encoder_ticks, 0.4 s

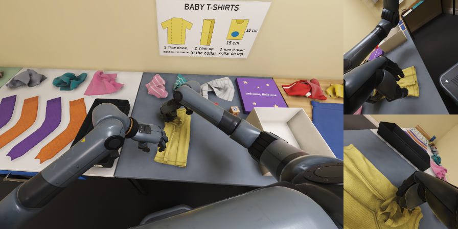R joints 27 31 -34 89 61 -68 -40, 567 -120 24, -2 -7 -100, 30 95 -8, 0, tips 17 40 123, 24 56 124, 6 56 124, -13 51 121. L joints 23 39 -46 132 61 -76 -21, 369 -11 143, -1 0 -100, 5 100 0, 30, tips 17 -24 124, 26 -70 125, 6 -70 125, -15 -70 121. Torso joints 696. Base. Head -14 53. Camera 122 -18 663, 59 -15 -79, -25 -97 0
2356,2406,1662,3056,2745,1276,1588,0,17,40,123,24,56,124,6,56,124,-13,51,121,2308,2491,1529,3551,2742,1185,1806,30,17,-24,124,26,-70,125,6,-70,125,-15,-70,121,696,0,0,2048,1886,2647

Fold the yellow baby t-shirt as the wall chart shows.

2352,2412,1666,3064,2748,1273,1588,10,17,32,124,24,61,125,6,62,125,-14,62,121,2308,2490,1529,3551,2742,1185,1806,30,17,-23,124,25,-70,125,6,-70,124,-14,-70,121,696,0,0,2048,1887,2647
